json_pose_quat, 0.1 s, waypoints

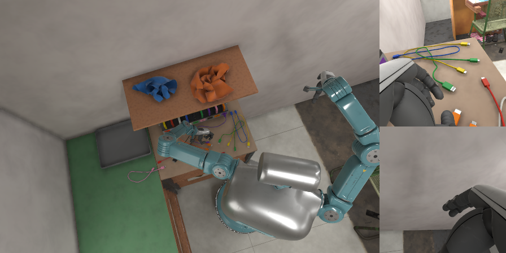R 473 -23 654, 0 0 -100, 100 0 0, 96, tips 15 -12 123, 21 106 124, 4 106 125. L 233 402 62, -33 -38 -86, -81 59 6, 12, tips 17 -28 107, 17 -66 108, 6 -43 74. Base. Camera -167 205 1653, 27 21 -94, 39 -92 -9
{"right": {"position": [0.473, -0.023, 0.654], "rotation": [0.001, -0.707, -0.707, 0.002], "gripper": 0.096, "thumb": [0.015, -0.012, 0.123], "index": [0.021, 0.106, 0.124], "middle": [0.004, 0.106, 0.125]}, "left": {"position": [0.233, 0.402, 0.062], "rotation": [0.244, 0.445, -0.856, 0.093], "gripper": 0.012, "thumb": [0.017, -0.028, 0.107], "index": [0.017, -0.066, 0.108], "middle": [0.006, -0.043, 0.074]}, "base": [0.000, 0.000, 0.000]}

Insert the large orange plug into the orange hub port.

{"right": {"position": [0.472, -0.023, 0.654], "rotation": [0.000, -0.707, -0.707, 0.000]}, "left": {"position": [0.237, 0.409, 0.062], "rotation": [0.239, 0.492, -0.830, 0.107], "index": [0.017, -0.065, 0.108], "middle": [0.006, -0.044, 0.074]}}
